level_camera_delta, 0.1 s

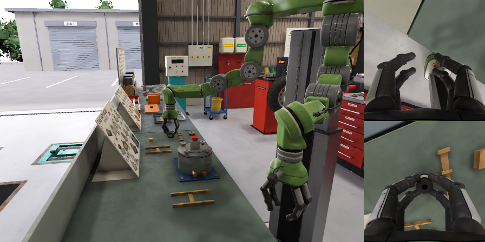R -74 487 1446, 0 100 0, 99 0 -12, 15, tips 18 -15 147, 18 16 147, -18 16 147, -18 -16 147. L 273 419 579, 0 100 0, -65 0 76, 37, tips 19 27 146, 18 -26 147, -18 -26 147, -18 27 146. Base. Camera 519, 0 28 96, 100 1 0

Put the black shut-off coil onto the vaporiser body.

R500500500500500500485t500510496i500490496m500490496r500509496 L500500500500500500501t500500500i500499500m500500500r500500500 B500500500
